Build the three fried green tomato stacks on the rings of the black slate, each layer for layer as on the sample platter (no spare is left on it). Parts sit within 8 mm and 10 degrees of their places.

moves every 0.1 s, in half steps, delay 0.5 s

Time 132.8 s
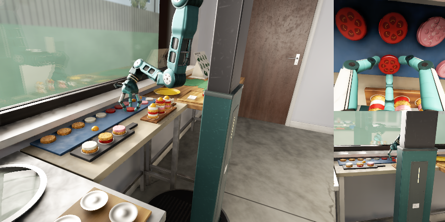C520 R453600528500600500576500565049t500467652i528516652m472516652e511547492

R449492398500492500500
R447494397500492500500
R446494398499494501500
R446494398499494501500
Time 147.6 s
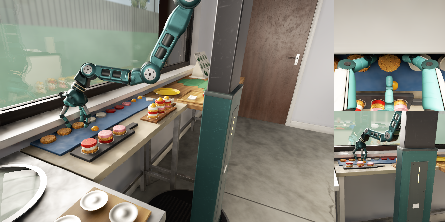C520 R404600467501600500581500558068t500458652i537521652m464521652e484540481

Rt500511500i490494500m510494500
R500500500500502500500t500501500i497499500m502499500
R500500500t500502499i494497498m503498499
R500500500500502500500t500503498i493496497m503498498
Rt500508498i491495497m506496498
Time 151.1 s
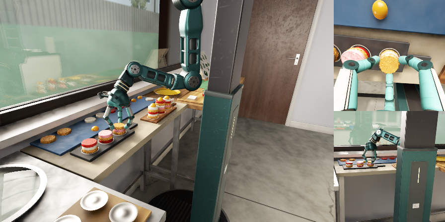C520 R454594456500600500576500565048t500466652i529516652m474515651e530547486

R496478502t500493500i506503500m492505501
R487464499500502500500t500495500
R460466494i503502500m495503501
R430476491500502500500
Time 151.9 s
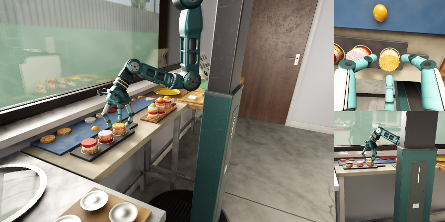C520 R452589455500600500578500563066t500457652i536521652m465520652e525548485

R399508487499504501500
R399510487
R397510486500504503500
R402512487
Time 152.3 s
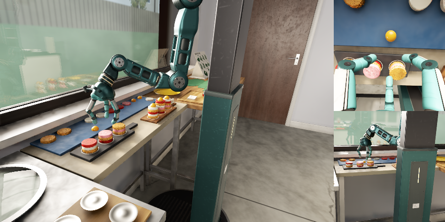C520 R433588453501600500579499561068t500457652i537521652m463521652e506547480

R417518490
R440520495500502500500
R470514497
R490506499
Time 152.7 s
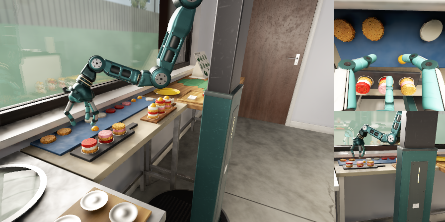C520 R412590451501600500580499560068t500457652i537521652m463521652e487541476

hold
hold
R500516500
R500532500
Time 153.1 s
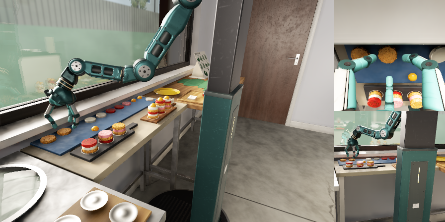C520 R397593449501600500581499558068t500457652i537521652m463521652e475535473

R500534500
R500526500
R500514500
hold
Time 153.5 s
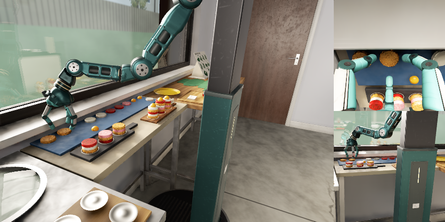C520 R396594449500600500582500558068t500457652i537521652m463521652e475535473

hold
Rt500502500i498499500m502499500
R500500500500498500500t500508500i493496500m507496500
Rt500511500i490494500m510494500
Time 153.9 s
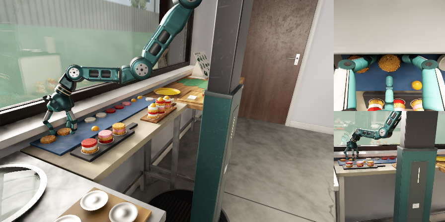C520 R396600449501600500582499558068t500457652i537521652m463521652e474535473

R500500500500500500500t500508500i494496500m507496500
R500500500500504500500t500502499i496498499m503498499
Rt500504498i493496497m504498498
hold
R500498500500498500500t500507499i491495498m506497499
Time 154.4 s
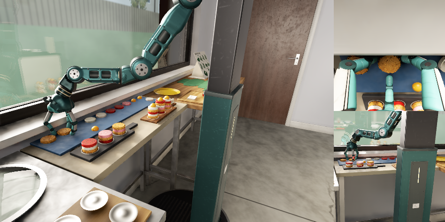C520 R396600449500600500581500559057t500463652i532518652m468518652e474534473

R503488500t500507499i492496498
R508476497
R518462492
R525456487
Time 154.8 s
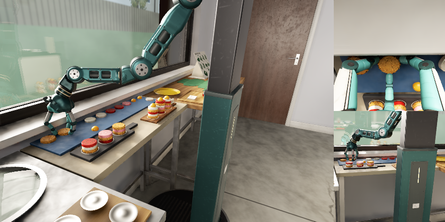C520 R396600449500600500582500557051t500464652i530517652m473516651e475535473

R535464475500492500500
R544478459500482500500
R558484442500478500500
R570482431500478500500
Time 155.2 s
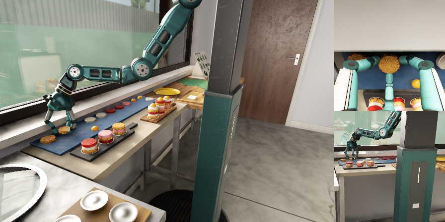C520 R398596448500600500581500558049t500465652i530517652m474515652e477536473

R579480426500478500500
R584480427500478500500
R587482433499478499500
R586484440500478497500
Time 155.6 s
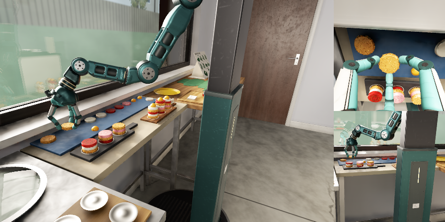C520 R407590441500600500575500566049t500466652i529517652m474515652e483539472

R574494451500482497500
R556506461499488499500
R530520478
R511528494i494496499m504497498
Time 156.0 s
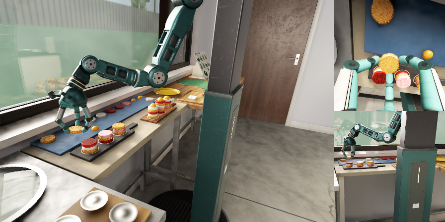C520 R423586426499600500564501577048t500466652i529517652m474515652e492542469

R501526501
R499520501
hold
R500504500
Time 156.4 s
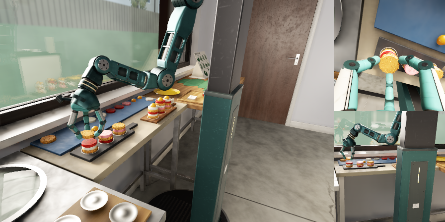C520 R435587417500600500557500582048t500466652i529516652m474515652e498544469

hold
Rm504496498
Rt500504499i496497499m503497499
Rt500501500i499499500m501499500
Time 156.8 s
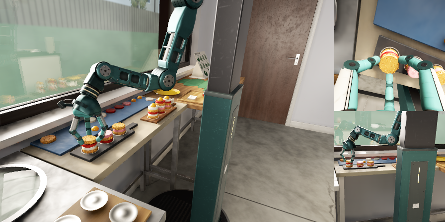C520 R435591417500600499557500582048t500466652i528516652m474515651e499544469

R500500500500502500500t500499500i501500500m499500500
Rt500498500i501501500m499501500
R500500500500502500500t500498500i502501500m498501500
R500498500t500498500i502501500m498501500
R500492500500502500500t500495500i505503500m494503500
R500476503t500493500i506504500m492505501
R502458510500502500500
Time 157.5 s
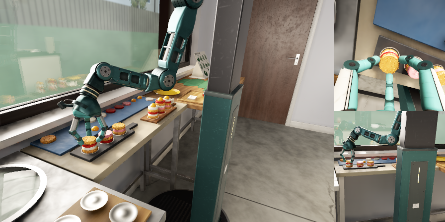C520 R435591417500600499558500582050t500465652i530517653m473516651e499544469

R508448536500506500500t500497500m495503501
R515452564500510500500
R521472591501512499500
R524494605501512499500
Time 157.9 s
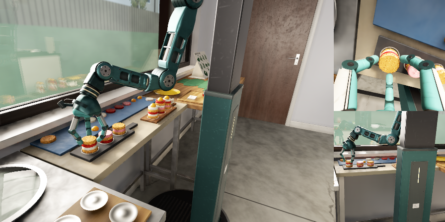C520 R435589418500600499559500581060t500460652i534519653m468518652e499544469

R526508612501510499500
R526510612501510501500
R526508612501510501500
R526508612501512499500
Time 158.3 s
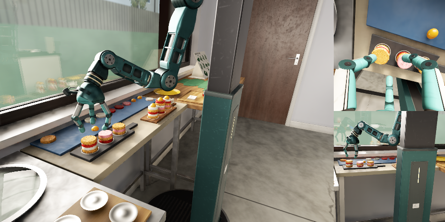C520 R438580429500600499563501578068t500457652i537521653m464521653e503546474

R526510612501512499500
R526510612501512499500
R526508612503510500500
R526508612503510500500
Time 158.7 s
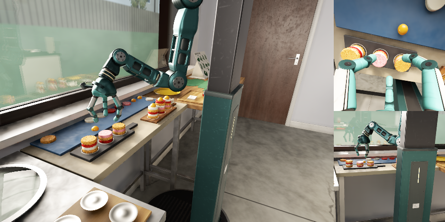C520 R444582452499600499569501573068t500457652i537521653m463521653e515548482

R526510612503512500500
R523510612501512499500
R525510613501512499500
R525508613501510499500
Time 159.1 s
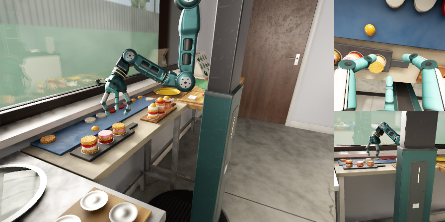C520 R449583475500600499575501567068t500457652i537521653m463521653e525548483

R525508613503510500500
R525508613503512500500
R525510613501512499500
R525508613501512499500
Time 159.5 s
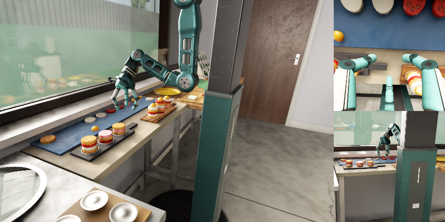C520 R455585498500600499580501560068t500457652i537521653m463521653e525548480

R523508615501510499500
R525508613501512499500
R525508613501512499500
R526508612501512499500
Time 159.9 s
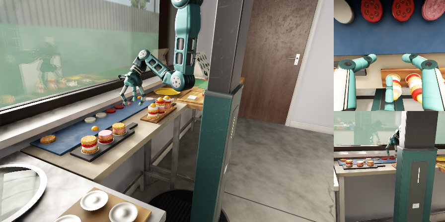C520 R461587520499600499584501554068t500457652i537521653m463521653e519548484

R526510612501510499500
R526510612503510500500
R525512613503512500500
R526512609501512499500
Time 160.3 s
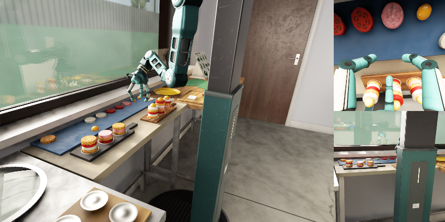C520 R466589544500600499589501547068t500457652i537521653m463521653e513547496

R522516592501510499500
R515516570
R509512538501502501500
hold
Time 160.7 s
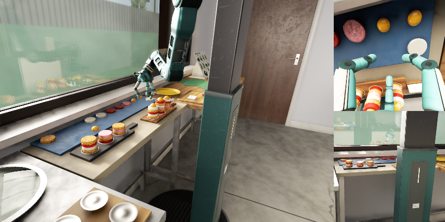C520 R472591567500600499592500540068t500457652i537521653m463521653e510542512

hold
hold
hold
R499516501i499500500m501500500
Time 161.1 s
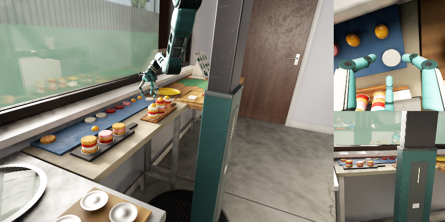C520 R476594582500600499594500535068t500457652i537521653m463521653e509537524

R499530501t500504499i495497499m505497499
R499532501t500501500i499499500m501500500
R500524500
R500514500
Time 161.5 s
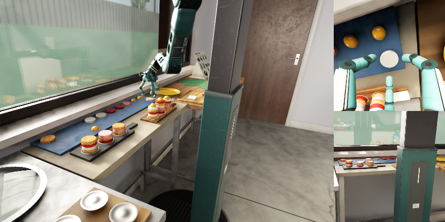C520 R476594582500600500594500535068t500457652i537521653m463521653e509537524

hold
hold
Rt500502500i498499500m502499500
Rt500508500i493496500m507496500
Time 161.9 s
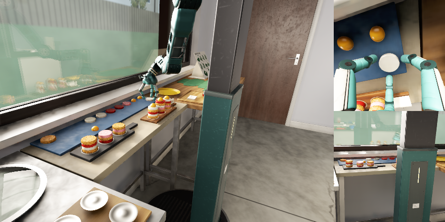C520 R476600582500600500594500535064t500459652i535520652m465520652e509537525

Rt500512500i490494500m510494500
Rt500505500i497498500m504498500
Rt500504499i494497498m506497498
Rt500505498i492495497m507496497
R500498500
R499488499t500506499i492495498
